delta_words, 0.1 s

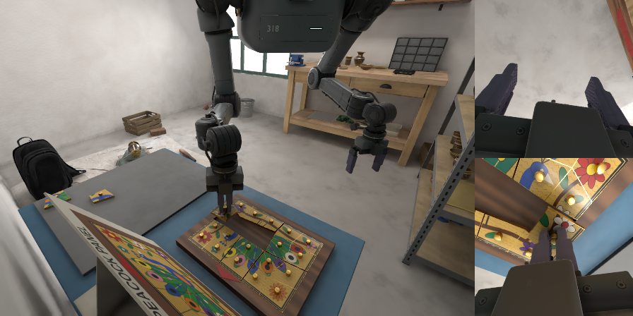R -35 434 486, -1 100 1, -99 -1 -11, 11. L 466 444 705, 0 100 0, -99 0 -12, 94. Base. Camera 496, 0 49 87, 100 0 0

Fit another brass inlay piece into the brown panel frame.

R right 7 down 4 ccw 1 tipright 1 close 11 L left 1 tipaway 0
